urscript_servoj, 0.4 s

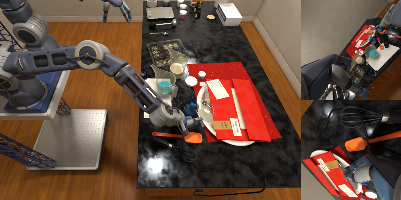R joints -6 76 -47 62 -69 -48 -89, 976 -254 107, 96 25 -8, -9 2 -100, 0, tips 12 33 104, 20 42 105, 5 45 104, -8 37 47. L joints -1 -4 7 118 -9 30 14, 622 75 375, 0 0 -100, -100 0 0, 81, tips 13 10 103, 18 -89 104, 3 -89 105, -11 -90 102. Torso joints 667. Camera 757 -575 760, 0 55 -84, 100 -1 0
servoj([-0.1100, 1.3263, -0.8197, 1.0742, -1.2045, -0.8300, -1.5561]) # right
rq_move(255) # right
set_thumb([0.012, 0.033, 0.104]) # right
set_index([0.020, 0.042, 0.105]) # right
set_middle([0.005, 0.045, 0.104]) # right
set_ring([-0.008, 0.037, 0.047]) # right
servoj([-0.0205, -0.0753, 0.1205, 2.0601, -0.1551, 0.5213, 0.2523]) # left
rq_move(0) # left
set_thumb([0.013, 0.010, 0.103]) # left
set_index([0.018, -0.089, 0.104]) # left
set_middle([0.003, -0.089, 0.105]) # left
set_ring([-0.011, -0.090, 0.102]) # left
set_torso([0.667])

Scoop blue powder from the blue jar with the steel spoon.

servoj([-0.1523, 1.2401, -0.7826, 1.2448, -1.1275, -0.7856, -1.4788]) # right
rq_move(253) # right
set_thumb([0.014, 0.045, 0.100]) # right
set_index([0.019, 0.040, 0.104]) # right
set_middle([0.005, 0.039, 0.101]) # right
